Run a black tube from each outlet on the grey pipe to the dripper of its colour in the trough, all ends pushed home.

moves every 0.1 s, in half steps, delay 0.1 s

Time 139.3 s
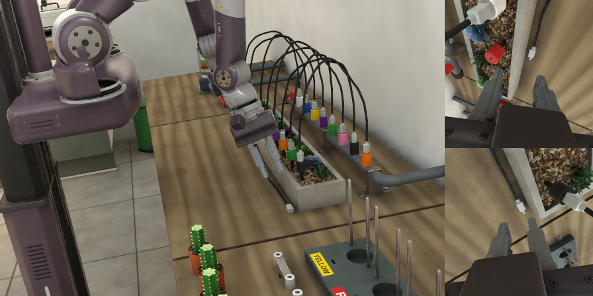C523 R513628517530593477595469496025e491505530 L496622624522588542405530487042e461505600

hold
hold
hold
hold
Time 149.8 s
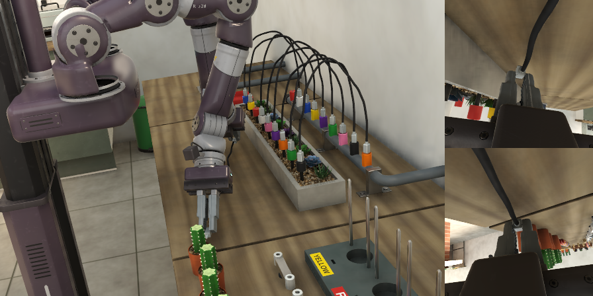C523 R476639486494577437598494483011e499529530 L486637612514577563402502520011e470524578

R506446530522502481500 L430440533474498501500
R509446540524504481500 L437438542472498500500
R509444550525506479500 L447438550470496499500
R509446557525506479500 L456440554469496497500
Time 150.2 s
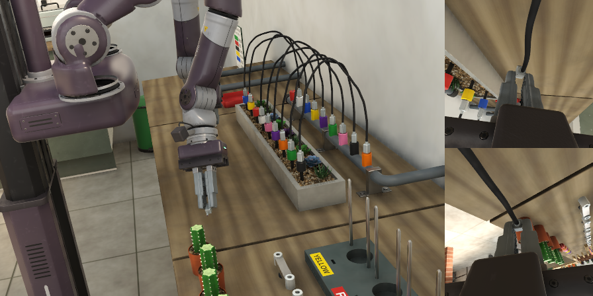C523 R478629493503586449597484479011e493511529 L474626619513587548402505518011e459505594

R509452561525506479500 L467444554472496496500
R510458559522506481500 L476450553476496495500
R508468546518504487500 L487462540482496497500
R506480530511502493500 L495474526488496498500
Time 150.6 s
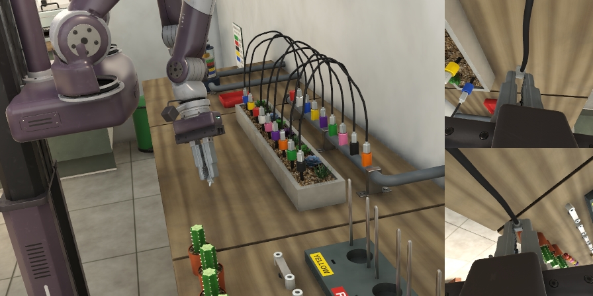C523 R480618506515592464592474471011e483497532 L468614631515594529402512514011e445492610

R506492513506502496500 L498488512
R503498503
hold
hold
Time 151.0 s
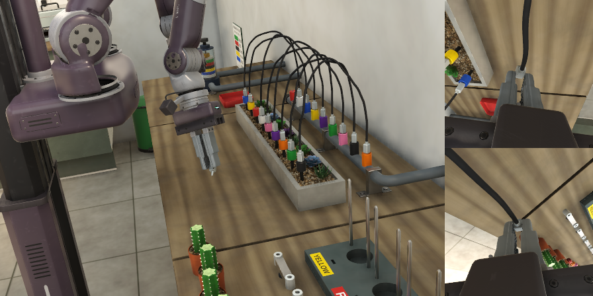C523 R481617508516593467592473470011e481495532 L468613633515595527402512512011e443491611

hold
R500492511503502497500 L500490511494500498500
R503486527508504495500 L502480524489498496500
R506474552515506489500e452466508 L505468544481494493500
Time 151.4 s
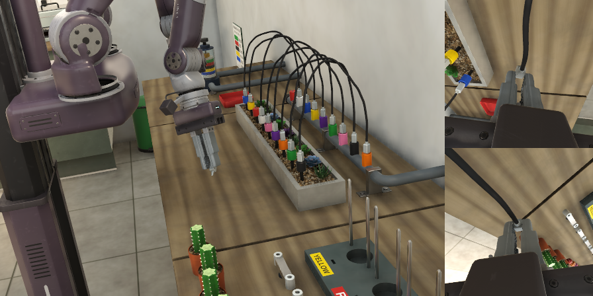C523 R481616511517593469591473468011e479493533 L469611635517596523402514511011e441489614

R511464573521506484500e433456507 L509458561476490491500
R514460589526508482500e428456509 L518452571472488489500
R516462598528510483500e436462512 L528452573470486489500e503480542
R519466601528512483500 L538458570470484489500
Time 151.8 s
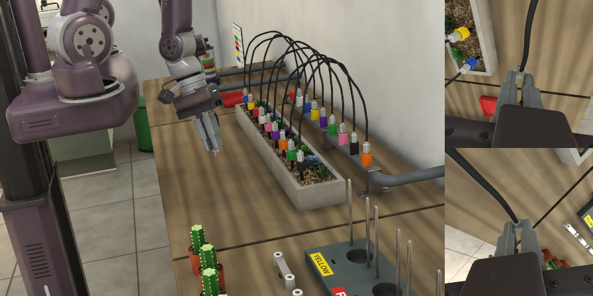C523 R484608528528595483585468458011e465485536 L473602649523597505403523499011e438483626

R519468603527512485500 L540462564470482489500
R518470605527512485500 L547466556471482487500
R517474607527512485500 L554470548471480487500
R518478610525512486500e479498511 L559476542473478488500e526512557
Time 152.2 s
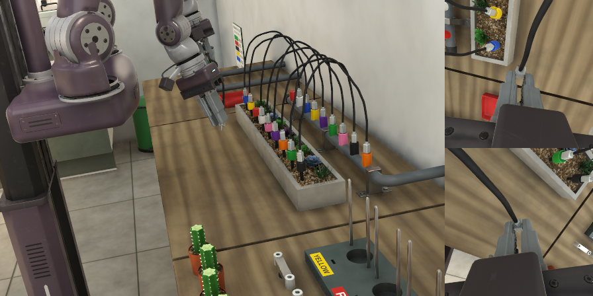C523 R487603548536593496577467446011e456481541 L481596660529595489405527483011e438486636

R519482608524512488500e476506529 L561480536473476488500e521504536
R518484605524512488500e485510535 L563486530475476488500
R517488603524512488500 L563492526475476488500
R516490598525510490500 L565494520475474488500
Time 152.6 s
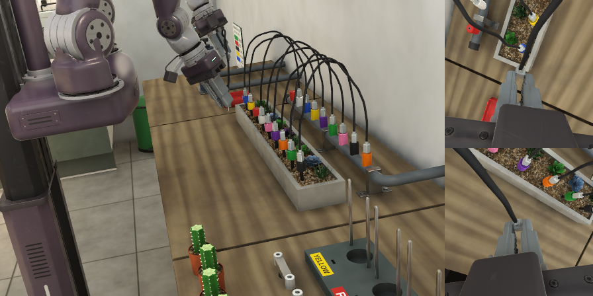C523 R491599570545589507569471434011e452483548 L495592668539589477412528462011e443491645

R518494594525510490500 L564498518476472489500
R517496590522512491500 L564504511478472492500
R517500585522512491500 L564508507478470492500
R518504584522512491500 L564514505479468492500
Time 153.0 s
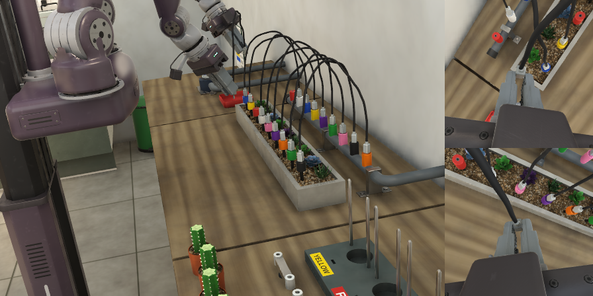C523 R495599592552583518560479423011e451489555 L510593673551581470425524438011e448499650

R520508578522512493500 L561518502479468494500
R520512572520512493500 L556522498480470497500
R520514567520510493500 L553526495480468497500
R519518563521510495500 L550532491482466497500
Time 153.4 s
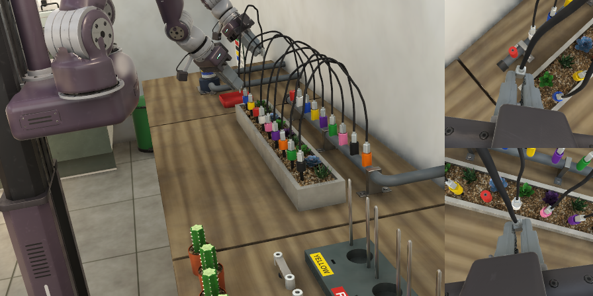C523 R499601608558578525552488416011e451497562 L522598673559575470442514420011e454508652

R519522556521510495500 L549536489482468497500
R521528551519510494500 L546544485483470500500
R523534547517510496500 L541552483485472501500
R522542543512506496500 L537560480489478500500
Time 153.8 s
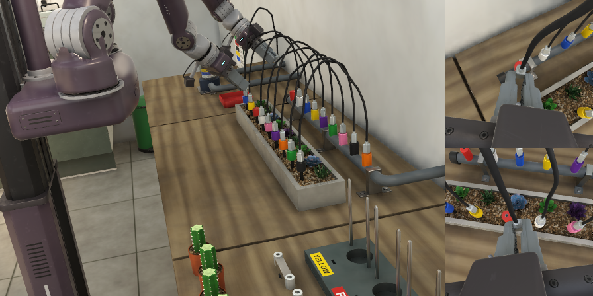C523 R504607620562573530545498411011e453508568 L532607671565571474460503408011e459517652

R523546536509504499500 L533564476494484500500
R519538524 L523554479
R513526511 L513536483
R506514502 L504518491
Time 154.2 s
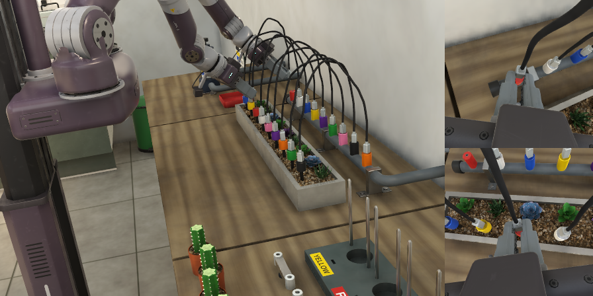C523 R508615626563571531543501410011e455518572 L538618668567570476467499406011e464526650

hold
hold
hold
hold
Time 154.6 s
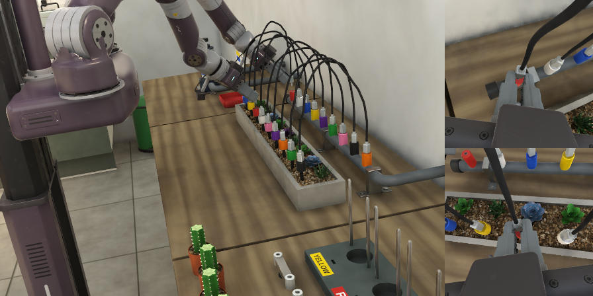C523 R508616626563571531544501410011e455518572 L538619668567571477467500406011e464527650

hold
R500498496 L500496496
L498496493
hold
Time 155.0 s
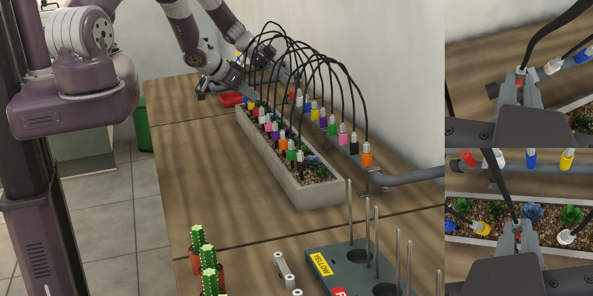C523 R509616626563571531544501410011e456518572 L538619667567571477467500406011e464527650

hold
hold
R499500497501500498500 L499500497499500502500
R497504497 L499504497
